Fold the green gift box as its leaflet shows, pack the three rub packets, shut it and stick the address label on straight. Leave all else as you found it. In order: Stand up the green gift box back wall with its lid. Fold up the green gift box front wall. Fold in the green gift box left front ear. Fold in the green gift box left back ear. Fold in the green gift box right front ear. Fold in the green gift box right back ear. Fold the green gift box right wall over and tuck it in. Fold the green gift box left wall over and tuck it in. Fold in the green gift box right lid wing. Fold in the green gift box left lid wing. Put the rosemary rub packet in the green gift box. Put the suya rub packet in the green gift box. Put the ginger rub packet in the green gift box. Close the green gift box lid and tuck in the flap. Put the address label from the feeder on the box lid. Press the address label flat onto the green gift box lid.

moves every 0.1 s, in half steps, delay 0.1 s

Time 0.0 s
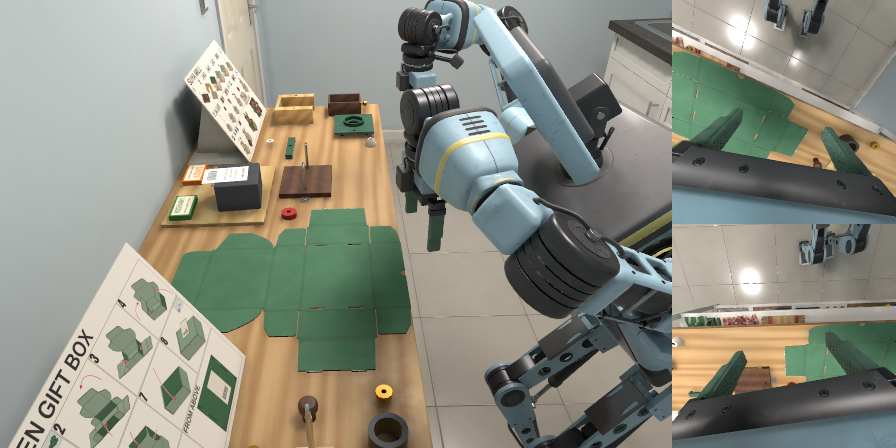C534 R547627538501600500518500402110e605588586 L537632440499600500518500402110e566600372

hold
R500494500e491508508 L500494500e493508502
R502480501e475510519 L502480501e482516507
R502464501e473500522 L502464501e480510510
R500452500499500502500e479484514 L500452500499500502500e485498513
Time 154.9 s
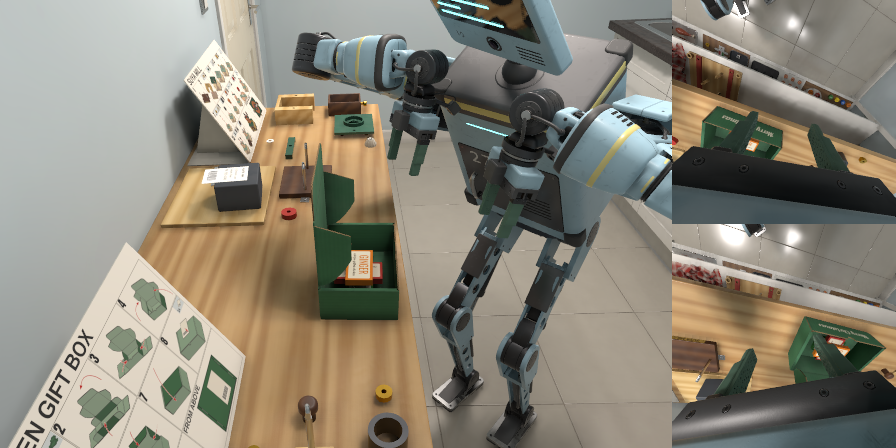C534 R536641514479597491543501410080e489593568 L571639453477597495517499401070e641611410

R500500500500500500497
hold
R501500498500500500497
R501500496 L502500497 B500500498
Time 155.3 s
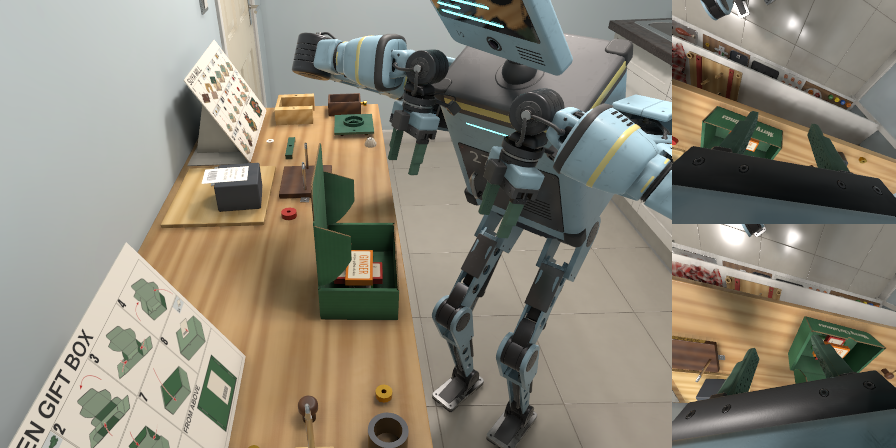C534 R536641514479597491543501410074e489593568 L571639453477597495517499401070e641611410

R501500493500498500500 L505500496500498500500 B499500496
R502500491 L506500495 B499500494
R503500490500496500500 L509500492500496500500 B498500492
R501500486500494500500 L511500489500494500500 B498500490
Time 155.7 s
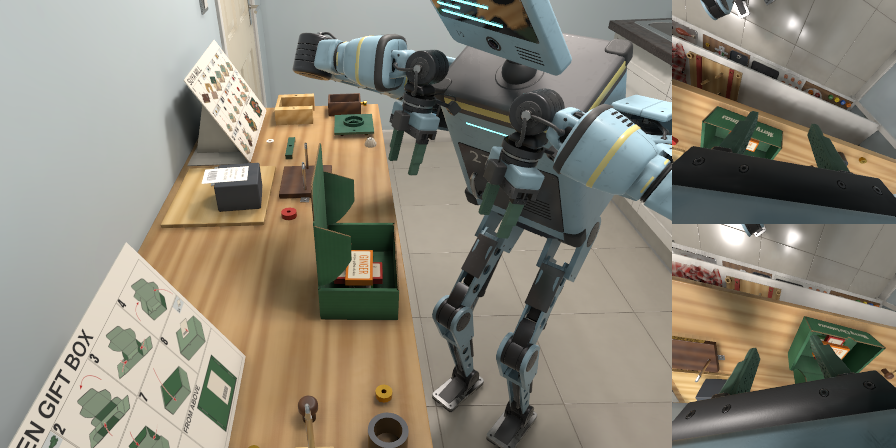C534 R536641514479597491543501410071e490593568 L571639453477597495517499401070e640612409

R502500481500494500500 L514500488500494500500 B498500488
R503500480500496500500 L515500487500494500500 B497500486
R504500478500494500500 L517500485500494500500 B496500484
R504500475500492500500 L519500485500494500500 B496500482
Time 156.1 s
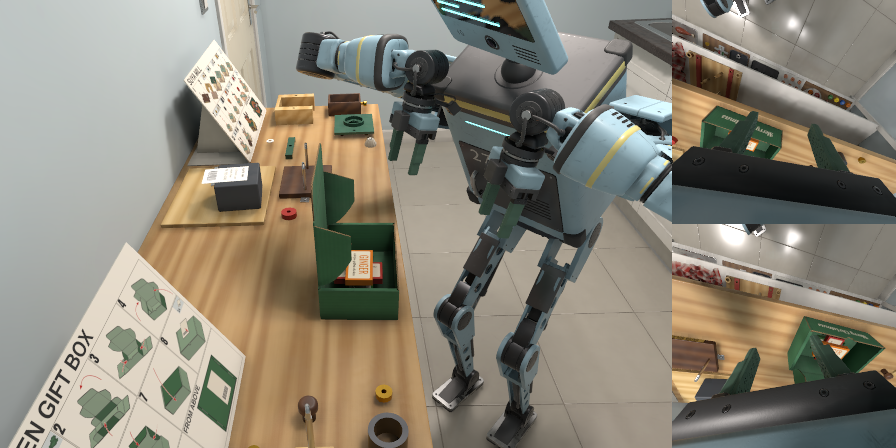C534 R536641514479597491543501410071e492594570 L571639453477597495518499402070e640612409

R505500471500492500500 L521500483500492500500 B497500481
R505500471500492500500 L522500479500492500500 B496500480
R505500468500492500500 L522500479500492500500 B496500479
R506500469500492500500 L525500481500492500500 B496501478
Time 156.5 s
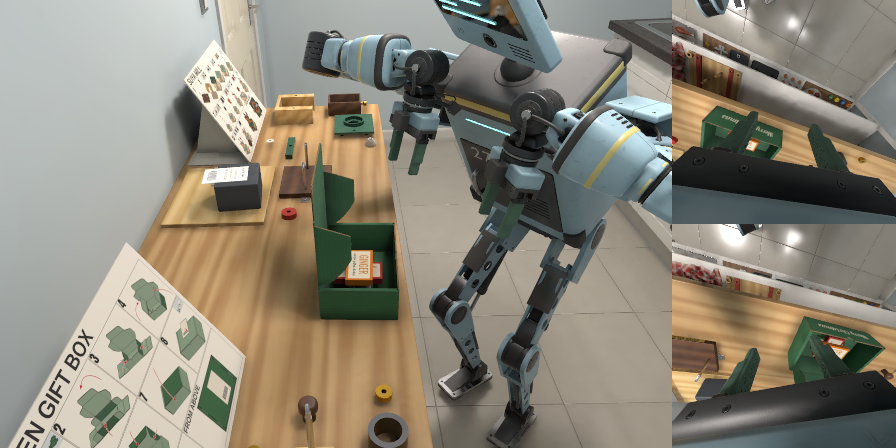C534 R536641514479597491544501410071e495594574 L571639453477597495518499402070e639613408

R505500468500490500500 L526500480500490500500 B496501477
R504500465500490500500 L526500477500490500500 B495500477
R507500465499490502500 L524500478500490500500 B495500477
R507500468499492502500 L526500480498492499500 B495500477
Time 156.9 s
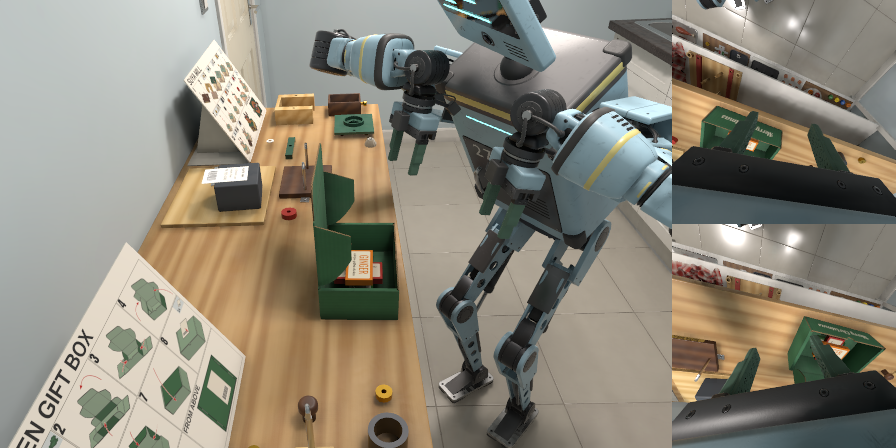C534 R536641514479597492544501410071e500594578 L571639453476597495518500402070e638614407

R506500466500492500500 L526500477498492499500 B495500477
R506500466500490500500 L523500477500490500500 B496500477
R505500468500490500500 L523500480500490500500 B496500477
R503500470500492500500 L522500482500492500500 B496500478
